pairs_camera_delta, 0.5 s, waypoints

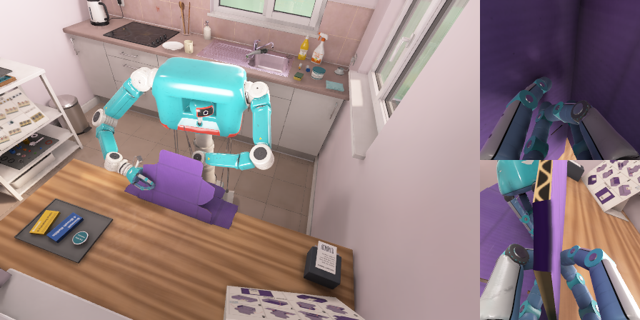R -395 116 1071, 86 51 1, -46 79 -40, 4, tips 0 -10 119, 7 0 120, 0 7 120, -9 0 121. L -282 180 1107, -47 88 8, 51 35 -79, 0, tips 0 -12 113, 22 0 130, 0 -22 132, -18 0 131. Base. Camera 1840, 10 -69 -72

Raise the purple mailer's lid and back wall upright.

R: position x=+5 y=-4 z=+21 rotation rx=-9.3 ry=-5.8 rz=-0.3 grip=-4 thumb thumb_x=+0 thumb_y=+4 thumb_z=-1 index index_x=-12 index_y=+1 index_z=-7 middle middle_x=+2 middle_y=-14 middle_z=-10 ring ring_x=+12 ring_y=+1 ring_z=-7 | L: position x=+20 y=-42 z=+35 rotation rx=-0.3 ry=-0.7 rz=+5.8 thumb thumb_x=+0 thumb_y=-8 thumb_z=-4 index index_x=+5 index_y=+0 index_z=+2 middle middle_x=+0 middle_y=-5 middle_z=+0 ring ring_x=+0 ring_y=+0 ring_z=+0 | base forward=+0 left=+0 turn_left=+0.0
